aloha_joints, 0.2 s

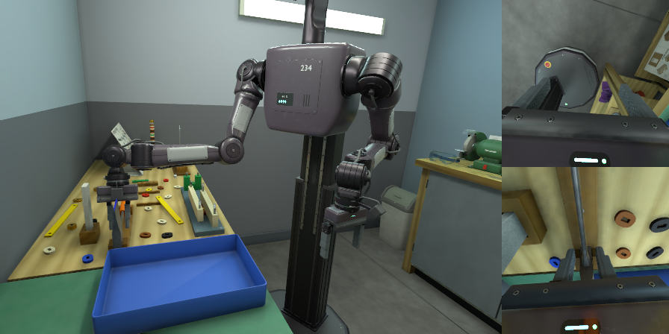R joints 25 -6 29 73 15 -91 81, 566 -317 842, 15 25 -96, -86 51 0, 32. L joints -47 -2 2 135 8 -88 58, 222 240 850, 0 0 -100, 93 -36 0, 110. Torso joints 809. Base. Camera 924 481 1252, -75 -61 -26, -64 77 5
[-0.827, -0.044, 0.030, 2.364, 0.131, -1.537, 1.019, 1.00, 0.441, -0.105, 0.503, 1.283, 0.265, -1.596, 1.410, 0.29, 0.809, 0.000, 0.000, 0.000]

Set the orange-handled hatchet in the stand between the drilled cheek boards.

[-0.827, -0.044, 0.030, 2.364, 0.131, -1.537, 1.019, 1.00, 0.442, -0.104, 0.504, 1.282, 0.265, -1.597, 1.410, 0.00, 0.809, 0.000, 0.000, 0.000]
